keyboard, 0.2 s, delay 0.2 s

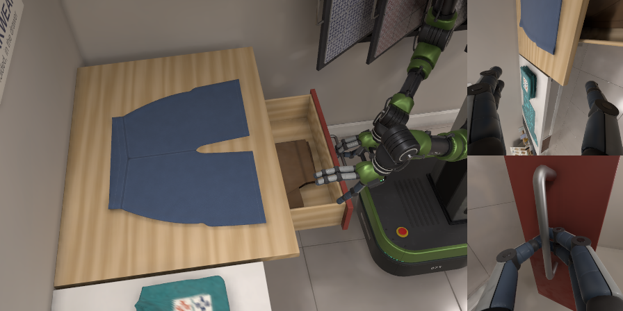R 306 1397 1078, -90 42 -11, -42 -91 -5, 0, tips 0 -4 143, 12 1 144, -12 1 145. L 213 1136 750, -86 50 -10, 50 86 6, 126, tips 0 75 145, 12 -74 147, -12 -74 147. Base. Camera 1453, -4 79 61, 100 5 0

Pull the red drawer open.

R> d23 w3
